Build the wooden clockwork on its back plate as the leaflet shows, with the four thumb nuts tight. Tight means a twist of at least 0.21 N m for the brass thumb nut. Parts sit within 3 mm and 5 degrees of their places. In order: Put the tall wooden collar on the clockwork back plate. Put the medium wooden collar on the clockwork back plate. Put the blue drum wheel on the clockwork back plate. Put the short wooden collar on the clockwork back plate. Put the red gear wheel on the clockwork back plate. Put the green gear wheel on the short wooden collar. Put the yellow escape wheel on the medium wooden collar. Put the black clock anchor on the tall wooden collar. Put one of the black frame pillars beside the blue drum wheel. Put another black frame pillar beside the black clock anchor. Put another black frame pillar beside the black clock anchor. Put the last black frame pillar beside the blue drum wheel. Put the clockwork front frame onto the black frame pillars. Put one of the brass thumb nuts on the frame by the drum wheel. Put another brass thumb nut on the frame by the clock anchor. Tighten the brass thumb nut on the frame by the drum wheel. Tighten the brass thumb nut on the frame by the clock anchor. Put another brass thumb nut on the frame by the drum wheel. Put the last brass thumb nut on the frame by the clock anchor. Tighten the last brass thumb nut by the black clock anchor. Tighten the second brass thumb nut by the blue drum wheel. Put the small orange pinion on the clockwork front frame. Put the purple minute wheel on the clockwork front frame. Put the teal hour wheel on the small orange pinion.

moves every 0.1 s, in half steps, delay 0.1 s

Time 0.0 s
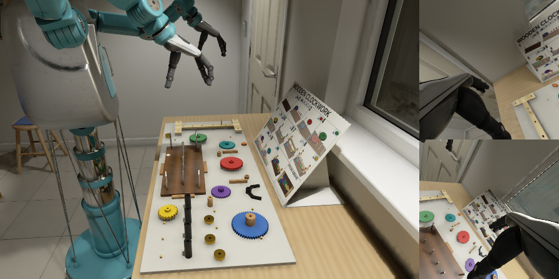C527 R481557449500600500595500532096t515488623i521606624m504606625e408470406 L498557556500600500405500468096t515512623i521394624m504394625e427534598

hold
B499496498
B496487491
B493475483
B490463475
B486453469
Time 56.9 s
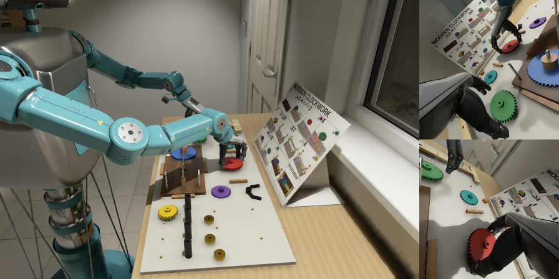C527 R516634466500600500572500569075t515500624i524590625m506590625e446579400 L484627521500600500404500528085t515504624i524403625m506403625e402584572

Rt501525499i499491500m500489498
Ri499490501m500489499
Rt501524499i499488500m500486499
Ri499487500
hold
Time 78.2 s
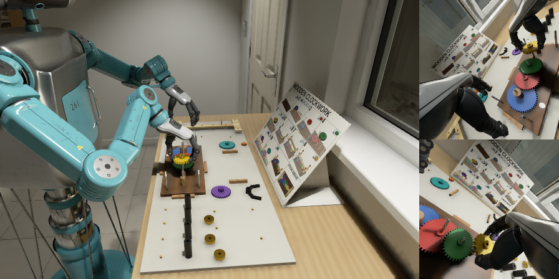C527 R474617445500600500599500489044t515515625i524574625m507574625e437590379 L470608500500600500407500536080t515501624i524406625m506406625e410583568

R500506500
R500506500
R500510500
R500512500
R500510500t503524495
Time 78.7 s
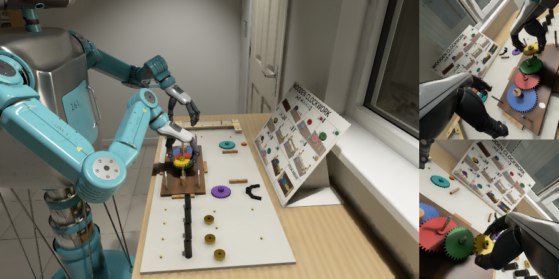C527 R474620445500600500599500489044t515515625i524574625m507574625e436590378 L470608500500600500407500536080t515501624i524406625m506406625e410583568

R500510500
R500512500
R500512500
R500512500
R500512500
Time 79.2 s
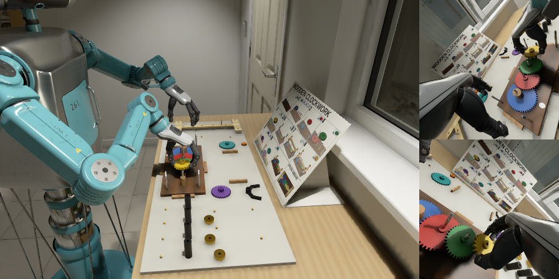C527 R474622445500600500599500489044t516515625i524574625m507574625e435591378 L470608500500600500407500536080t515501624i524406625m506406625e410583568

R500512500
R500510500
R500510500
R498510501
R498510501
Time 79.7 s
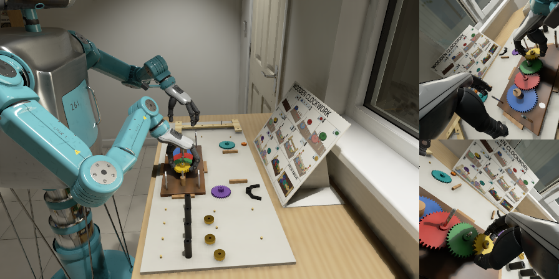C527 R474625445500600500599500489044t517515625i524574625m507574625e434592378 L470608500500600500407500536080t515501624i524406625m506406625e410583568

hold
R500504500
hold
hold
R500500500
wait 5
Rt500515498i499493499m500493498
Rt500502500i500499500m500499500
Rt500499500i500501500m500501500
Rt500499500i500501500m500501500
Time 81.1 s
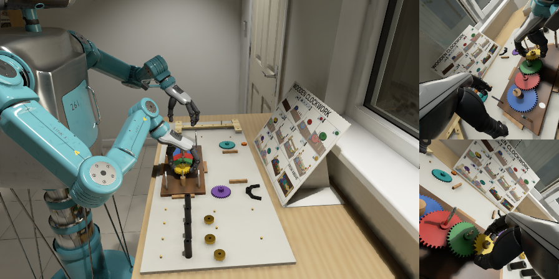C527 R474626445500600500599500489048t516513625i525576626m507576626e433593378 L470608500500600500407500536080t515501624i524406625m506406625e410583568

Rt500499500i500502500m500502500
Rt500498500i500502500m500502500
Rt500494500i500508500m500509500
hold
Rt499497500i499506500
Rt499500500i499502500
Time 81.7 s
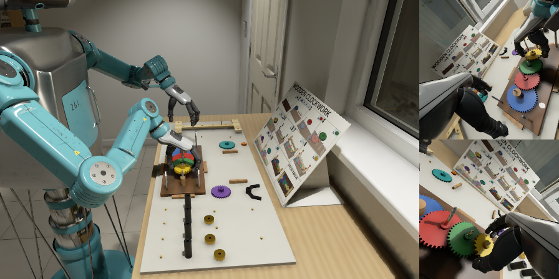C527 R474626445500600500599500489061t516508625i525584626m507584626e433593378 L470608500500600500407500536080t515501624i524406625m506406625e410583568

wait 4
R500496500
R500486500
R501472502
R504454499500498500500
R517442493500492500500
